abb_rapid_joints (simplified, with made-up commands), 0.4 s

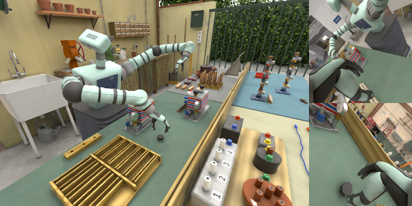R joints 108 53 -95 91 -126 57 -137, 644 -98 68, 0 -1 -100, 96 29 0, 52, tips 13 7 104, 20 71 105, 5 71 105. L joints 130 86 -116 60 -79 134 26, 499 435 252, 0 0 -100, 26 97 0, 48, tips 13 -9 104, 20 -70 105, 5 -70 105. Torso joints 149. Base. Camera 989 -634 537, -52 74 -44, 83 56 -3
T_ROB_R: MoveAbsJ [107.7,53.1,-94.5,91.4,-126.0,56.8,-137.4], v10, fine, tool0;
T_ROB_R: g_MoveTo 51.6;
T_ROB_R: Set_thumb [12.9,7.0,104.3];
T_ROB_R: Set_index [19.8,71.1,105.5];
T_ROB_R: Set_middle [5.4,71.3,105.1];
T_ROB_L: MoveAbsJ [129.7,86.5,-116.2,60.1,-78.7,133.8,26.2], v10, fine, tool0;
T_ROB_L: g_MoveTo 47.6;
T_ROB_L: Set_thumb [13.3,-9.4,104.3];
T_ROB_L: Set_index [20.2,-69.5,105.2];
T_ROB_L: Set_middle [5.4,-69.6,104.8];
Set_torso [148.9];
Set_base [0.0,0.0,0.0];

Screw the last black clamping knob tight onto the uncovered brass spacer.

T_ROB_R: MoveAbsJ [105.3,51.9,-95.0,90.6,-128.6,55.0,-135.1], v60, fine, tool0;
T_ROB_R: g_MoveTo 51.8;
T_ROB_R: Set_thumb [13.1,7.0,104.3];
T_ROB_R: Set_index [19.7,71.3,105.5];
T_ROB_R: Set_middle [5.4,71.5,105.1];
T_ROB_L: MoveAbsJ [129.7,86.4,-116.2,60.1,-78.7,133.9,26.2], v10, fine, tool0;
T_ROB_L: g_MoveTo 48.0;
T_ROB_L: Set_thumb [13.1,-9.4,104.2];
T_ROB_L: Set_middle [4.8,-70.3,104.7];
